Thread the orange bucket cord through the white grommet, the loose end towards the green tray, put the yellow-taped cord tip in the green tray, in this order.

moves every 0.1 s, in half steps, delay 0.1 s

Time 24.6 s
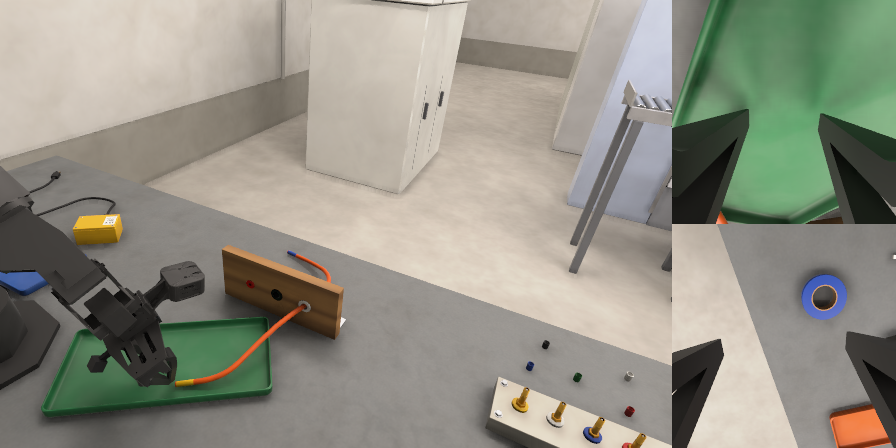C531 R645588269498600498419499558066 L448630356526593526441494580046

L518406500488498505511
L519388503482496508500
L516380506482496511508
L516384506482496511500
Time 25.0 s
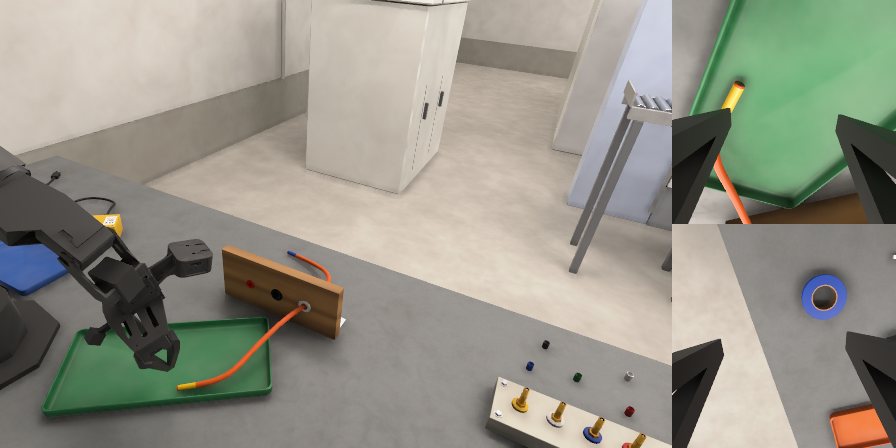C531 R645588269498600498419499558066 L449617357519596521441494581063

L516396506484496510503
L514412505488496505500
L512430505490498502500
L511448502
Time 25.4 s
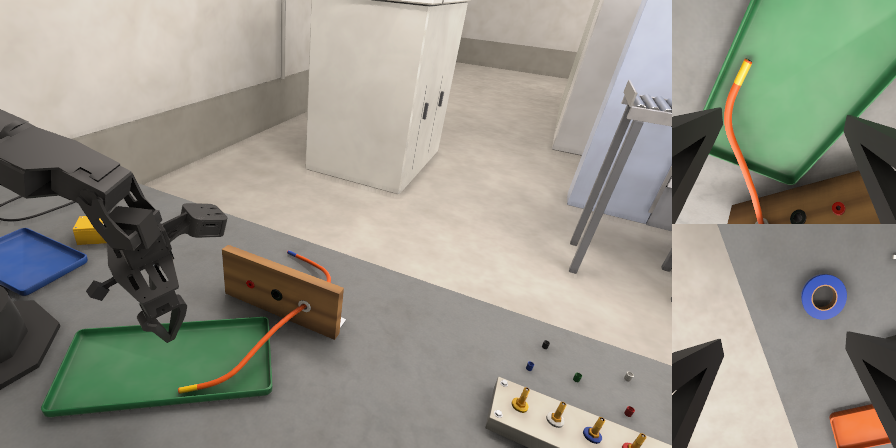C531 R645588269498600498419499558066 L450606358511598515441495580066

L511462502
hold
hold
hold
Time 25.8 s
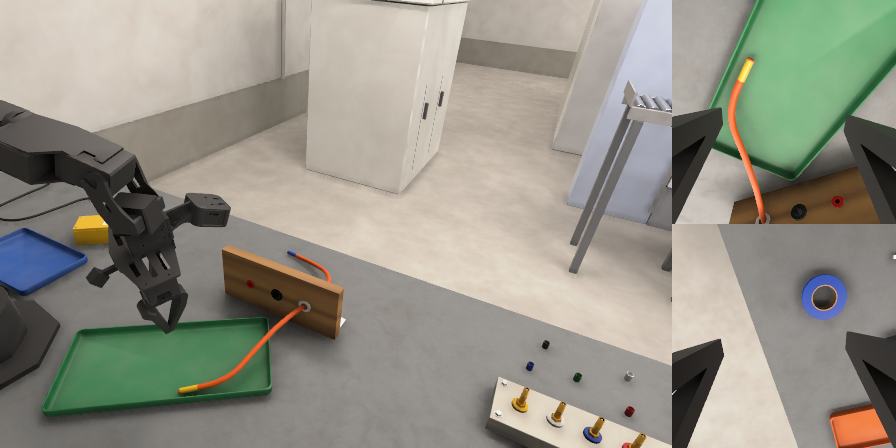C531 R645588269498600498419499558066 L450604358510599514441495581066

hold
hold
hold
hold
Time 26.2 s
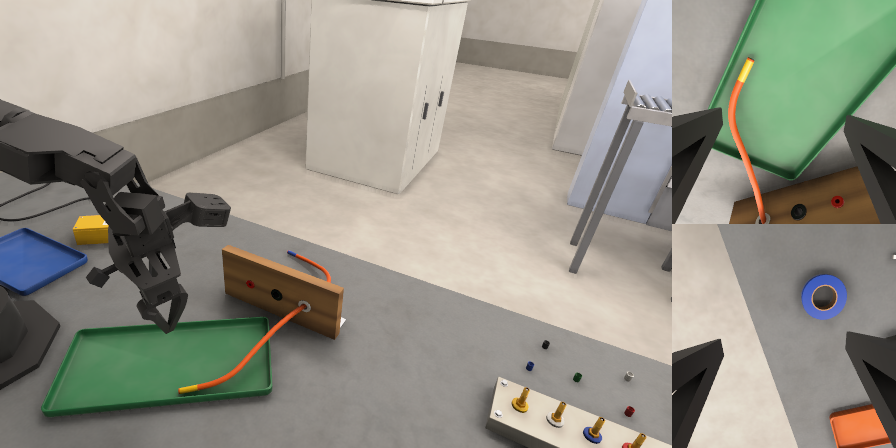C531 R645588269498600498419499558066 L450604358510599514441495580066

hold
hold
hold
hold
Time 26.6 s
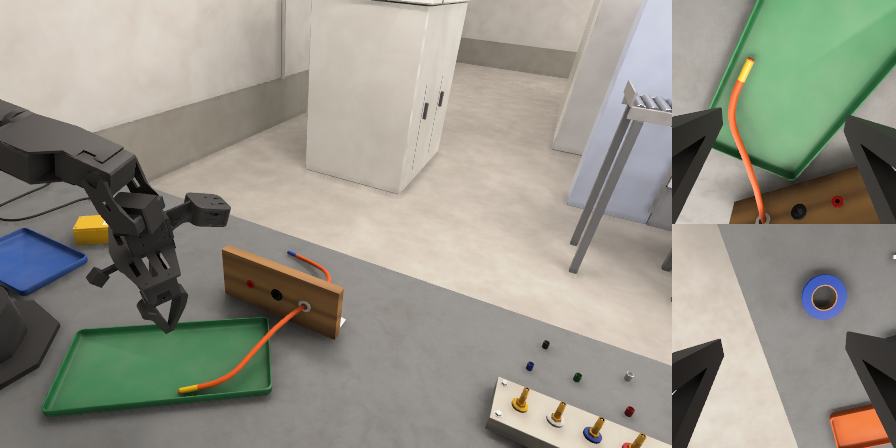C531 R645588269498600498419499558066 L450604358510599514441495580066

done
